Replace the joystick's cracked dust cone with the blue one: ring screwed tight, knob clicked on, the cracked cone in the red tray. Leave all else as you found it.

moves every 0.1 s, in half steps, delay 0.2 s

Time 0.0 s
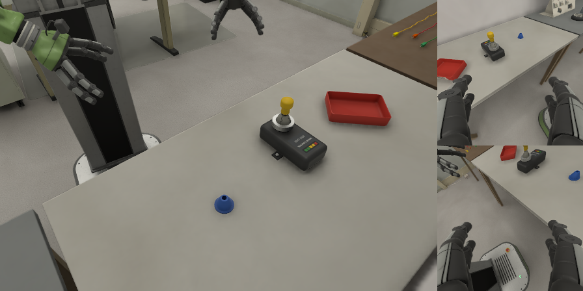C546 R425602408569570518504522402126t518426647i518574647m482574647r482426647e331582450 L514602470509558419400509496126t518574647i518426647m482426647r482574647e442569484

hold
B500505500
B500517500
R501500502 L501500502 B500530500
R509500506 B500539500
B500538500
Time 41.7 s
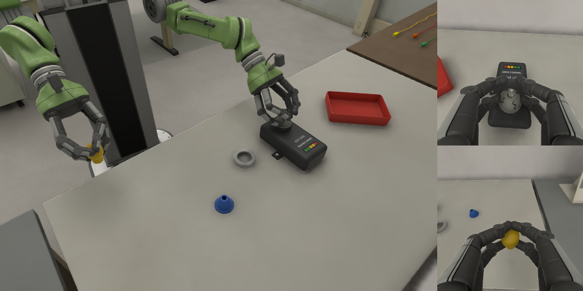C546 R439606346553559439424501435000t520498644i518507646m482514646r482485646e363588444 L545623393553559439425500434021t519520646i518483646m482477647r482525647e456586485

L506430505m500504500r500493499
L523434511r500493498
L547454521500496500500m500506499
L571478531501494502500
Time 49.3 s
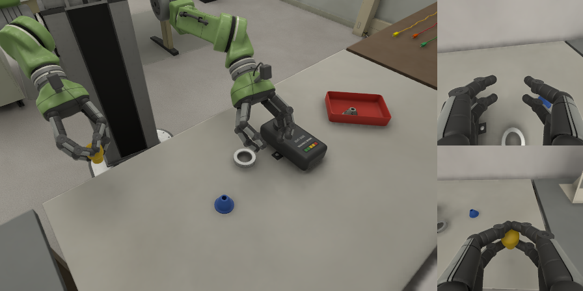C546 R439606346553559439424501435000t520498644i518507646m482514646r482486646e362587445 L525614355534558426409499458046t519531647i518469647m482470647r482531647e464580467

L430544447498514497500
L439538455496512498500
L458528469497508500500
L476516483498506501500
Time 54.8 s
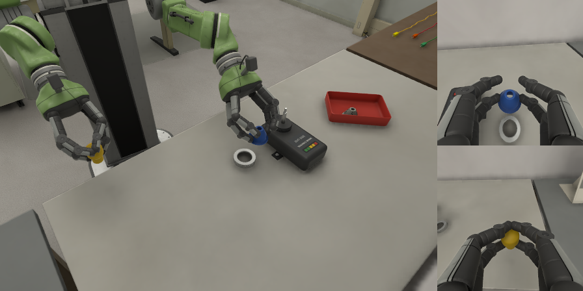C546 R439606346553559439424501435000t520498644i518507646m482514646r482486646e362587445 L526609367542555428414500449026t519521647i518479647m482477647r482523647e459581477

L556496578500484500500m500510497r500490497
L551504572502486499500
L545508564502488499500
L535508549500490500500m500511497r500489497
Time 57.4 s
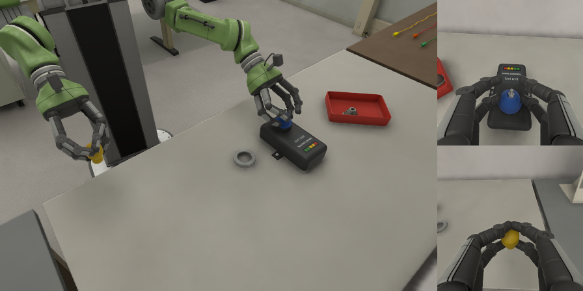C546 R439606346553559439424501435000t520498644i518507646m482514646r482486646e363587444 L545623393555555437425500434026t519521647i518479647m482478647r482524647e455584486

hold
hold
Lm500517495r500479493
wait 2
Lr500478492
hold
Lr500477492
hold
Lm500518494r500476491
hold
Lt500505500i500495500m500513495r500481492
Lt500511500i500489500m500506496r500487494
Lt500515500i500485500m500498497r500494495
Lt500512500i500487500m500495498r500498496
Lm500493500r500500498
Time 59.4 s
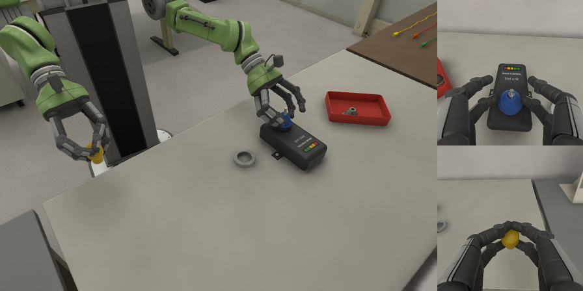C546 R439606346553559439424501435000t520498644i518507646m482514646r482486646e363587444 L545624393554556437425500434059t519538647i518463647m482471645r482525644e455585485

Lr500508502
L498496501r500508502
L498486501r500506501
L498468501501500502500r500503501
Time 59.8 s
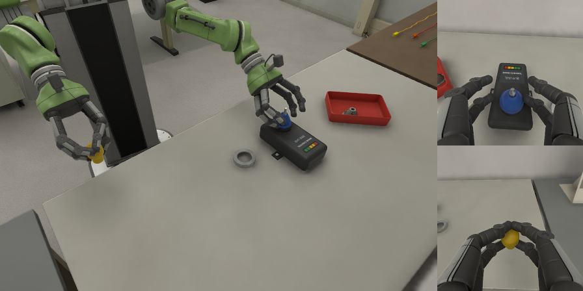C546 R440606346553559439424501435000t520498644i518507646m482514646r482486646e363587444 L545624393554556437425500434059t519538647i518462647m482463647r482533645e455585486

L498446501505500504500
L495436496511500509500
L484440487518500514500
L472454478521500519500
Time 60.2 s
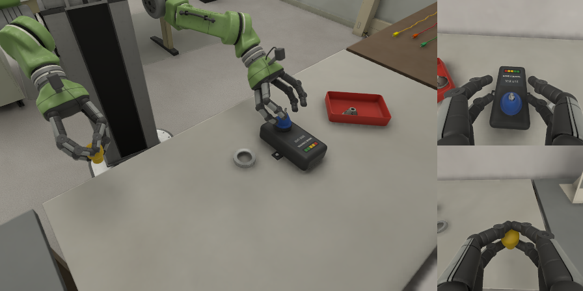C546 R439606346553559439424501435000t520498644i518507646m482514646r482486646e363587444 L545616393553559439425500434059t519538647i518462647m482462647r482538647e457581484

L459476473526500523500
L451492466527500525500
L447498464527500525500
Re500498500 L446500465527500525500e529470440
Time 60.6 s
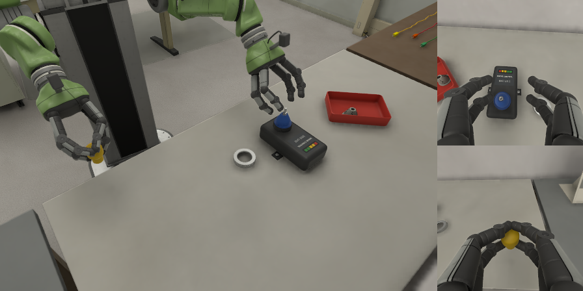C546 R439606346553559439424501435000t520498644i518507646m482514646r482486646e363587444 L539609389545573448425500434059t519538647i518462647m482462647r482538647e461576478

L446500465529500524500
L447502464527500525500
L451508466527502525500
L460520472527502525500
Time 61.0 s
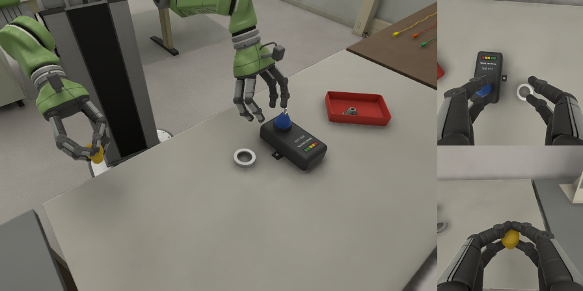C546 R439606346553559439424501435000t520498644i518507646m482514646r482486646e362587445 L527609381531589466425500434059t519538647i518462647m482462647r482538647e467569466

L473540480526500523500
L485558489523500523500
L495572496521500519500
L500568500517500517500
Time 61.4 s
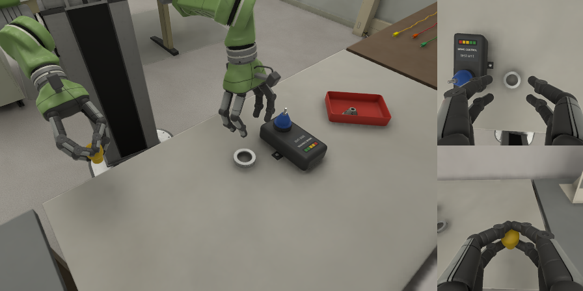C546 R439606346553559439424501435000t520498644i518507646m482514646r482486646e362587445 L518617375512598487425500434059t519538647i518462647m482462647r482538647e474560449

L501548502513500511500
L501526502506500505500
L500510503
hold
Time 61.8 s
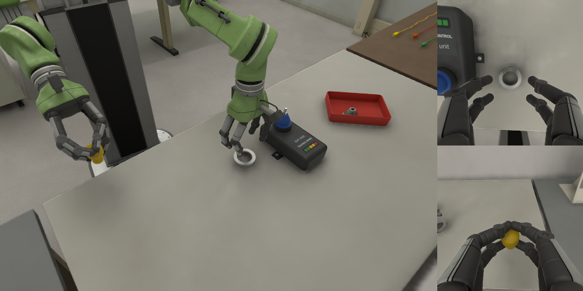C546 R440606346553559439424501435000t520498644i518507646m482514646r482486646e362587445 L518629375501600499425500434059t519538647i518462647m482462647r482538647e478559442

hold
L498498501500500500500
hold
hold
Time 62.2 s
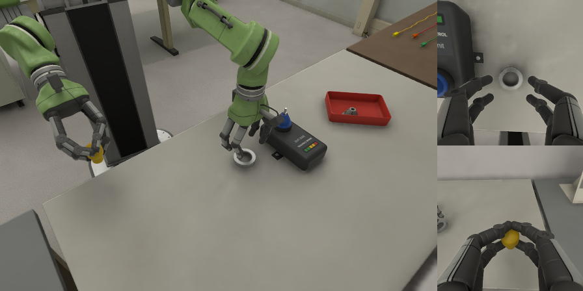C546 R439606346553559439424501435000t520498644i518507646m482514646r482486646e362587445 L518630375500600500425500434059t519538647i518462647m482462647r482538647e479559442

hold
hold
L498508501
L500520500
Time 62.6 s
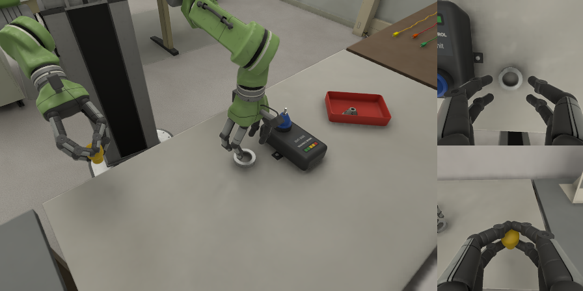C546 R439606346553559439424501435000t520498644i518507646m482514646r482486646e362587445 L518630375500600500425500434059t519538647i518462647m482462647r482538647e479559441

L502534499
L500542497
L499542498
L500532500
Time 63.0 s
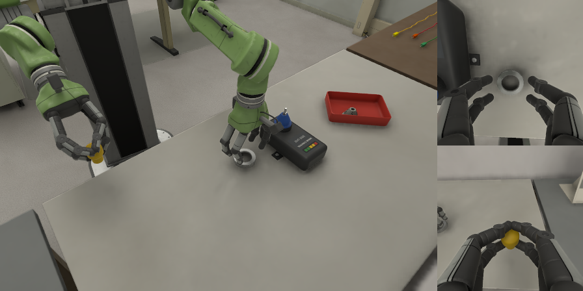C546 R439606346553559439424501435000t520498644i518507646m482514646r482486646e362587445 L518636375500600500425500434059t519538647i518462647m482462647r482538647e480560441

L500522503
L500510503
hold
L497502502
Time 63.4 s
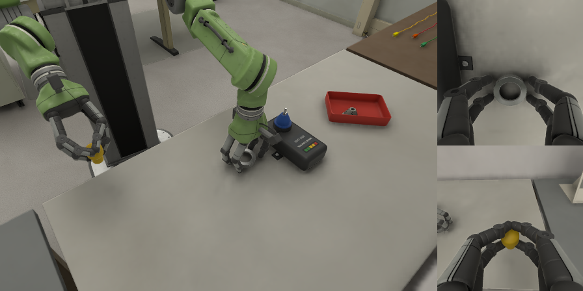C546 R439606346553559439424501435000t520498644i518507646m482514646r482486646e362587445 L518642374500600500425500434059t519538647i518462647m482462647r482538647e480562439

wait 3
Lt500494500i500506500m500506500r500494500
Lt500488500i500511500m500511500r500489500
Lt500488500i500512500m500512500r500488500
Lt500495499i500507499m500507499r500493499
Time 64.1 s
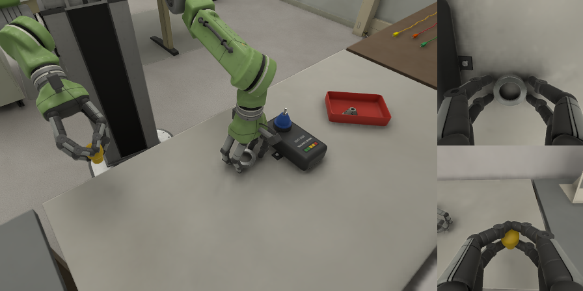C546 R439606346553559439424501435000t520498644i518507646m482514646r482486646e362587445 L518642374500600500425500434058t519537647i518463647m482462647r482538647e480562439

Lt500486495i500522493m500524493r500477493
Lt500473488i500538482m500541482r500460482
L498498501t500468485i500544477m500548476r500453476
L500490503t499471487i500541479m500546477
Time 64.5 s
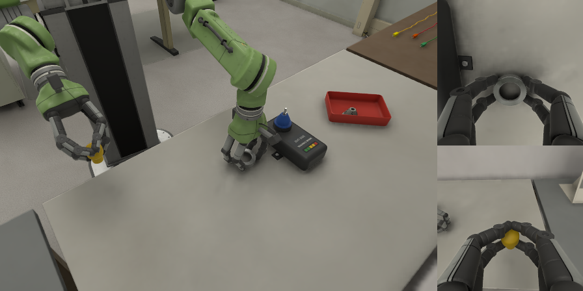C546 R439606346553559439424501435000t520498644i518507646m482514646r482486646e362587445 L518643374500600500425500434038t519527646i518472646m482469647r482531646e480562439

L500468503500496500500
L500442503500490500500t499473488i500539480m500544478r500454477
L498420501500486500500i500539481m500544479r500455478
L497408502500482500500e498466504
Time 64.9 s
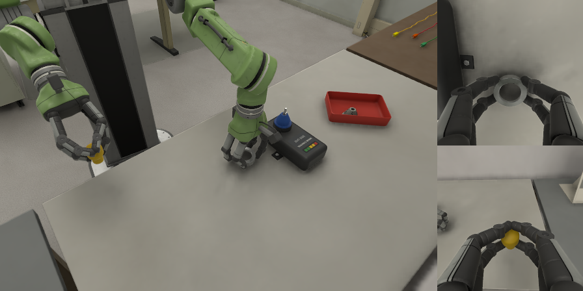C546 R440606346553559439424501435000t520498644i518507646m482514646r482486646e362587445 L518640374500600500426500433033t519524645i518475645m482470646r482530646e480561440

L506408508500478500500e502474506
L521422519501476502500e510482507
L540444533501474502500e520486511
L561464548501470502500
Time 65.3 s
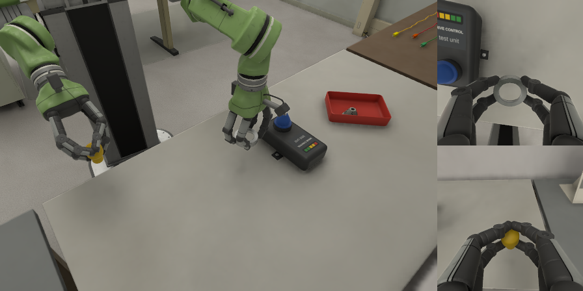C546 R439606346553559439424501435000t520498644i518507646m482514646r482486646e362586445 L519622375501600499435500424033t519524645i518475645m482470646r482530646e479555442

L571480558500468500500t499474489i500538482
L577486563500468500500
L569492556500470500500
L556502544502474499500
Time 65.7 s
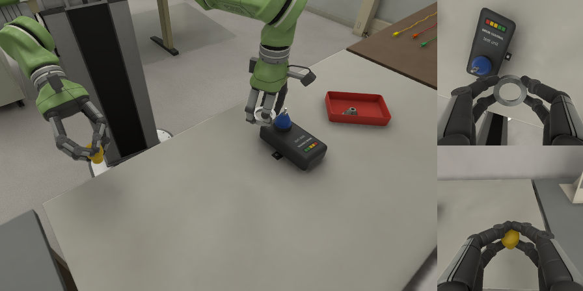C546 R440606346553559439424501435000t520498644i518507646m482514646r482486646e362586445 L531613384500600500453500412033t519524645i518475645m482470646r482530646e484553446

L535518532502480499500
L517530517500486500500
L505532507500490500500
L498524501500494497500
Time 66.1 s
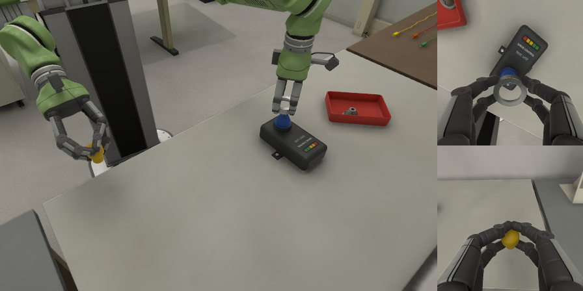C546 R440606346553559439424501435000t520498644i518507646m482514646r482486646e362586445 L543614394500600500471500404033t519524645i518475645m482470646r482530646e490552450

L497512500
hold
L498498501500500500500
hold
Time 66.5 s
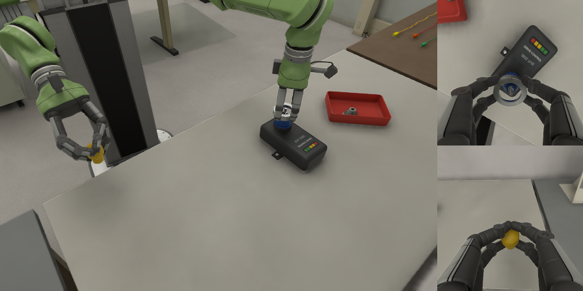C546 R440606346553559439424501435000t520498644i518507646m482514646r482486646e362586445 L544620394500600500476500403033t519524645i518475645m482470646r482530646e490554450

hold
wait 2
L497498502
hold
L496498501
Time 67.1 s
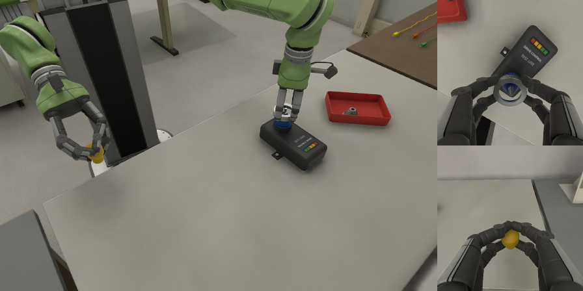C546 R440606346553559439424501435000t520498644i518507646m482514646r482486646e362586445 L544620394500600500476500403033t519524645i518475645m482470646r482530646e490554450

hold
hold
hold
L500506503t498475489i501538482m501544478r501456478
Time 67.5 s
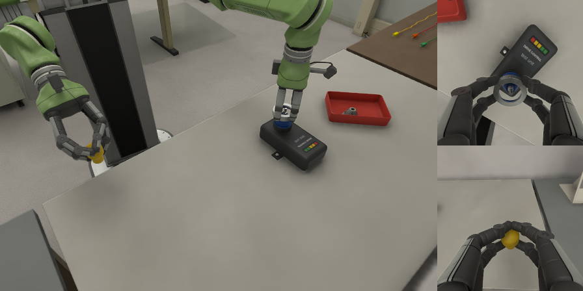C546 R440606346553559439424501435000t520498644i518507646m482514646r482486646e362586445 L544620394500600500476500403033t519524645i518475645m482470646r482530646e490554450

L501514502i501538482m501544478r501456478
L501520502i501538482m501544478r501455478
L500524500t499474489i501538482m501545478r501455477
L498522501i501539481m501545478r501455477
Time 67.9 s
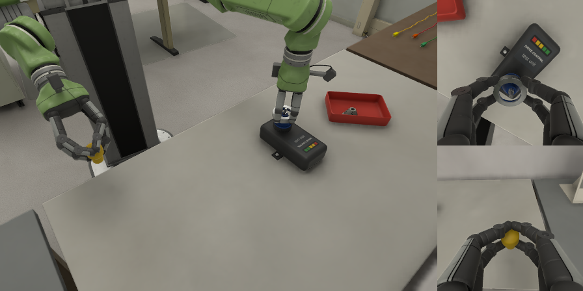C546 R440606346553559439424501435000t520498644i518507646m482514646r482486646e362586445 L544623394500600500476500403033t519524645i518475645m482470646r482530646e490555450

L498516501i501539481m501545478r501455477
L497512502i501539481m501545478r501455477
L498508501500508500500i501539482m501545478r501455478
Re502498499 L498504504500550500500i501538482m501544479r501455478e500518500
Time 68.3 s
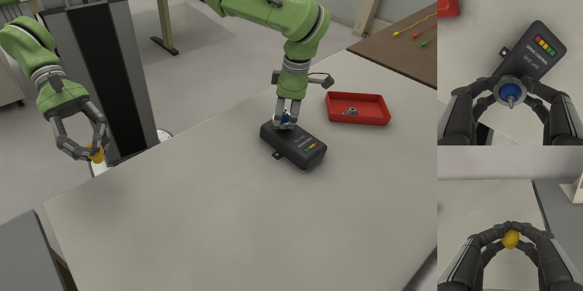C546 R440606346553559439424501435000t520498644i518507646m482514646r482486646e362586445 L544627394500600500476500403033t519525645i518475645m482471646r482530646e490557449

L496504505500594500500i501538482m501544478r501455478
L496504505500616500500i501537482m501544479r501455478
L497504507500620500500i501537482m501543479r501455478
L497504507500620500500i502537482m501543479r501455478
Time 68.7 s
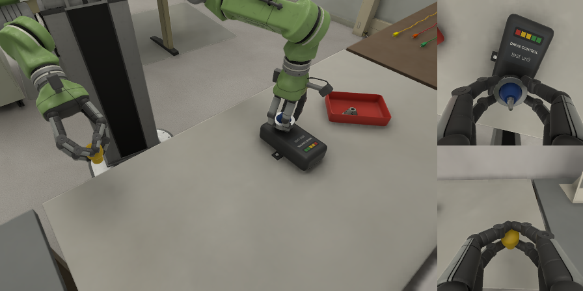C546 R439606346553559439424501435000t520498644i518507646m482514646r482486646e362585445 L544627394500600500435500424033t519525645i518475645m482471646r482530646e490559449

L499504508499622498500i502537482m501543479r501455478
L500504510499622498500i502537482m502543479r502455478
Re502498499 L501504509502620499500i502537482m502543479r502455478e503522500
L504504509502620499500i502537482m502543479r502455478
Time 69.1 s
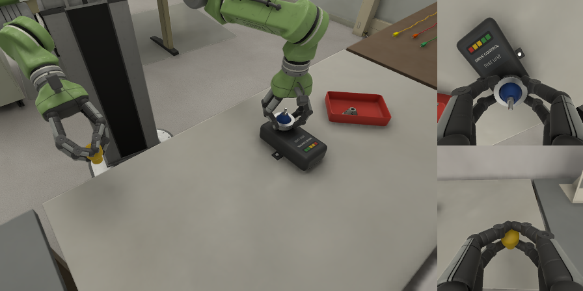C546 R439606346553559439424501435000t520498644i518507646m482514646r482486646e362585445 L544627393500600499400500504033t519525645i518475645m482471646r482530646e490562449

L504504509500620500500i502537482m502543479r502455478
L506504508500622500500i502537482m502543479r502455478
L507504507500620500500i502537482m502543479r502455478
L507504507500620500500i502537482m502543479r502455478
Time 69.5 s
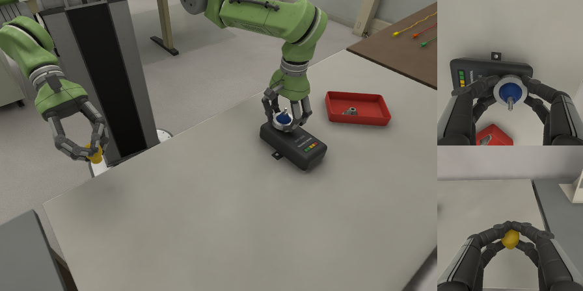C546 R439606346553559439424501435000t520498644i518507646m482514646r482486646e362585445 L543627394500600500440500580033t519525645i518475645m482471646r482530646e490566449

L509504506500620500500i502537482m502543479r502455478
L509502506500622500500i502538482m502543479r502456478
L511502505499622498500i502538482m502543479r502455477
L510502503499620498500i502538482m502543479r502455477
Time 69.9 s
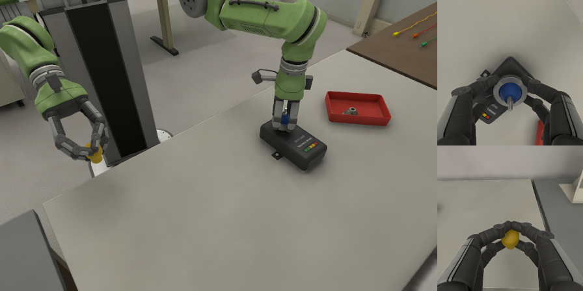C546 R439606346553559439424501435000t520498644i518507646m482514646r482486646e362585445 L543627394500600500537500593033t519525645i518475645m482471646r482530646e490569450

L508502501500620500500t499473488i500540480r500456480
L509502499502620499500
Re500508500 L507502500499620498500e502502496
L506502498499620498500
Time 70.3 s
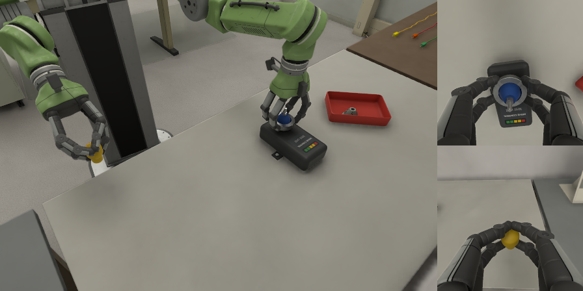C546 R439606346553559439424501435000t520498644i518507646m482514646r482486646e362585445 L543628395500600500592500539033t519524645i518475645m482470646r482529646e490571450

L503502498502620499500
L503502498502622499500
L502502499499622498500
L500502500499620498500
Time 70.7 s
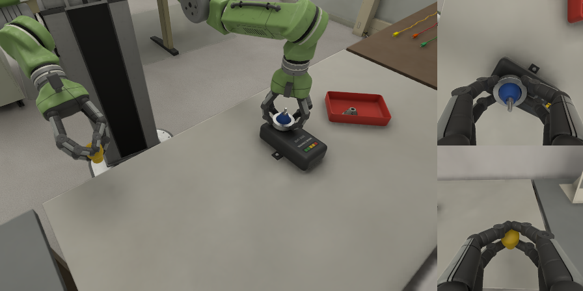C546 R439606346553559439424501435000t520498644i518507646m482514646r482486646e362586445 L544628395500600500588500453033t520524645i518475645m482470646r482529646e490572450

L499502498500612500500
L497502500500572500500
hold
hold
